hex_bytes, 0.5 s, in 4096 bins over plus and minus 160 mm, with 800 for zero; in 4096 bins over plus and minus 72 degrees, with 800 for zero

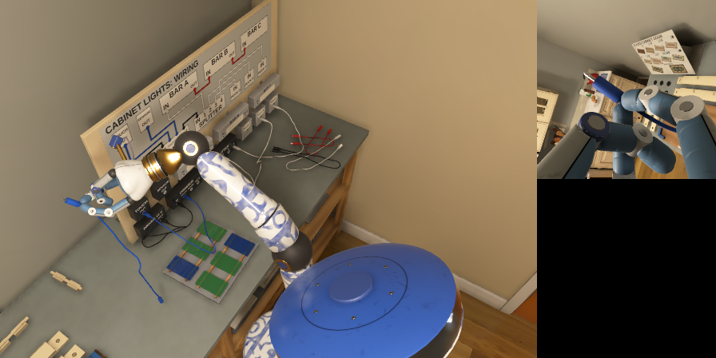R -387 704 542, -88 26 -39, 24 97 10, 12, tips 0 28 100, 7 0 142, -7 0 142. Base. Camera 1360, 0 76 65, 100 0 0

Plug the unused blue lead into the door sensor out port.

93CB037DF7DA816816E9B800800800800800800800800800800800800
